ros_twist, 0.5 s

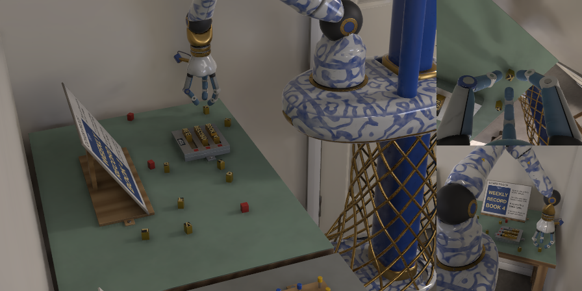R 368 -272 48, 0 -1 -100, -100 -9 0, 30, tips 0 -23 146, 20 11 147, -21 12 146. Base. Camera 899 1587 990, -25 -83 -50, -95 32 -5

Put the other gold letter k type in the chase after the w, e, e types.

twist: {linear: {x: 0.005, y: 0.005, z: -0.017}, angular: {x: 0.00, y: 0.00, z: -0.01}}
gripper: {position: 0.031}
thumb: {thumb_x: 0.000, thumb_y: 0.000, thumb_z: 0.000}
index: {index_x: 0.000, index_y: 0.000, index_z: 0.000}
middle: {middle_x: 0.000, middle_y: 0.000, middle_z: 0.000}
cmd_vel: {linear: {x: 0.000, y: 0.000}, angular: {z: 0.000}}
